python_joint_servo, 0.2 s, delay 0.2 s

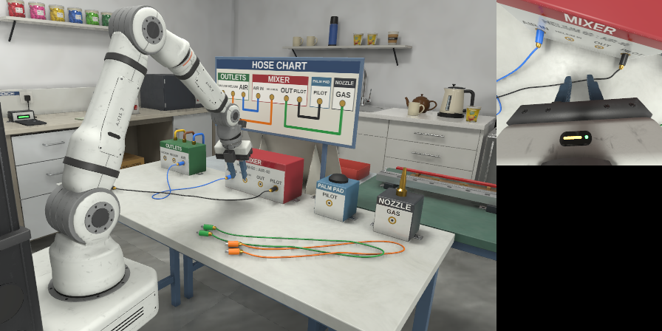R joints 6 19 111 3 29 -18, 610 -51 99, 36 -1 -93, 15 -99 7, 30. Torso joints 379. Base. Camera -392 -636 450, 85 46 -27, 49 -87 2
arm.servo_j([0.104, 0.327, 1.943, 0.060, 0.502, -0.312])
arm.gripper.move(0.030)
torso.move(0.379)
base.move(0.000, 0.000, 0.000)

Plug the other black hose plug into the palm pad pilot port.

arm.servo_j([-0.124, 0.252, 2.076, 0.051, 0.420, -0.485])
